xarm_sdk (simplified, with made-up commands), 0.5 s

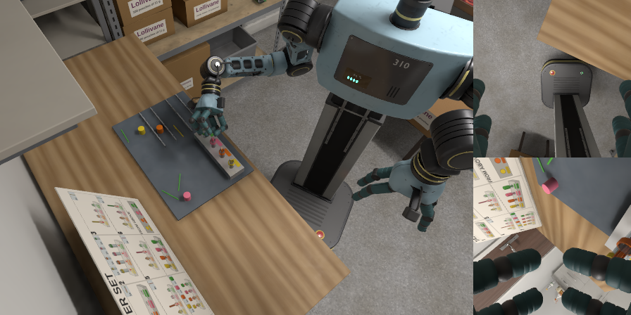R 342 -366 133, 80 38 -45, -58 37 -72, 15, tips 19 -15 109, 19 16 109, -19 15 109, -19 -15 109. L 434 127 370, 0 0 -100, 0 -100 0, 112, tips 19 66 131, 19 -66 131, -19 -66 131, -19 66 131. Base. Camera 830 -38 965, -48 -22 -85, -48 88 4
right.set_servo_cartesian([341.9, -365.7, 133.3, -122.0, 31.3, -82.4])
right.set_gripper_position(112)
right.move_thumb(18.6, -15.3, 108.5)
right.move_index(18.6, 15.6, 109.3)
right.move_middle(-18.6, 15.3, 109.0)
right.move_ring(-18.6, -15.4, 108.7)
left.set_servo_cartesian([433.8, 126.8, 370.3, -180.0, 0.1, 0.0])
left.set_gripper_position(850)
left.move_thumb(18.6, 66.1, 131.0)
left.move_index(18.6, -66.1, 131.0)
left.move_middle(-18.6, -66.1, 131.0)
left.move_ring(-18.6, 66.2, 131.0)
base.move(0.0, 0.0, 0.0)

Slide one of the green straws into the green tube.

right.set_servo_cartesian([367.4, -377.6, 116.0, -138.5, -5.2, -58.3])
right.set_gripper_position(113)
right.move_thumb(18.6, -15.4, 108.5)
right.move_index(18.6, 15.7, 109.2)
right.move_middle(-18.6, 14.9, 108.6)
right.move_ring(-18.6, -15.4, 108.6)
left.set_servo_cartesian([433.8, 126.5, 370.4, -180.0, 0.1, 0.0])
